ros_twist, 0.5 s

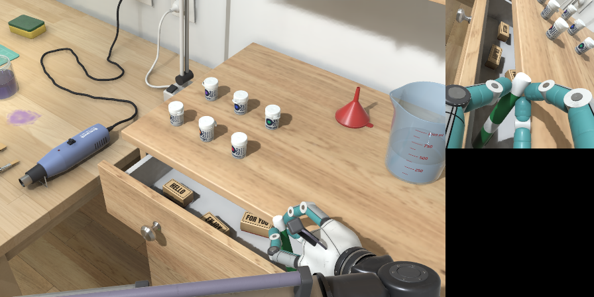R 262 -696 21, 83 37 -41, 44 -89 9, 13, tips 0 -18 146, 9 9 143, -8 9 143. Camera -252 -532 650, 75 -9 -66, -12 -99 1

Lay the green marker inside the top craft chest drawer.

twist: {linear: {x: 0.000, y: 0.000, z: -0.045}, angular: {x: 0.00, y: 0.00, z: 0.00}}
gripper: {position: 0.000}
thumb: {thumb_x: 0.000, thumb_y: 0.000, thumb_z: 0.000}
index: {index_x: 0.000, index_y: 0.000, index_z: 0.000}
middle: {middle_x: 0.000, middle_y: 0.000, middle_z: 0.000}
